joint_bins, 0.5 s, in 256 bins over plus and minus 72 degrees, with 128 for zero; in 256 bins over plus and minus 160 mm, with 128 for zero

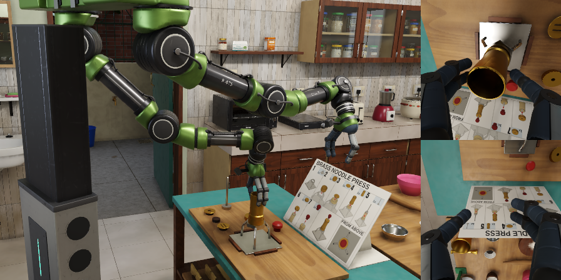R joints 8 61 37 -40 -107 -94, 725 -376 378, -11 4 -99, 28 96 1, 61, tips 0 -40 145, 12 39 146, -12 38 146. L joints -41 39 50 -27 -96 -75, 555 -159 191, -8 -20 -98, 40 89 -22, 58, tips 0 39 145, 12 -37 147, -12 -37 147. Torso joints 794. Base. Camera -526 -1037 774, 67 70 -25, 73 -69 2

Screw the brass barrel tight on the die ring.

128 128 128 128 128 128 125 128 128 128 128 128 128 128 128 128 131 134 118 168 106 232 118 128 128 128 128 128 128 128 128 128 128 128 128 128
